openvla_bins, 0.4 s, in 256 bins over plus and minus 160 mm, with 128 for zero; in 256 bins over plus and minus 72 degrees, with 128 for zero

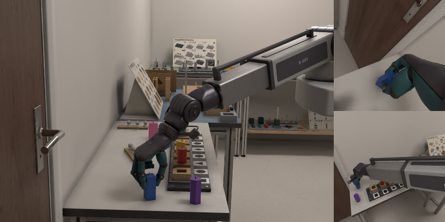R -48 197 1210, -2 98 22, -91 7 -41, 24, tips 15 27 122, 24 66 123, 6 66 123, -8 31 78, -18 32 70. Base. Camera 504, 2 -98 -22

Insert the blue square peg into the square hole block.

128 128 128 128 128 128 21 128 136 125 127 126 127 128 125 127 128 128 126 129 128 126 128 128 128
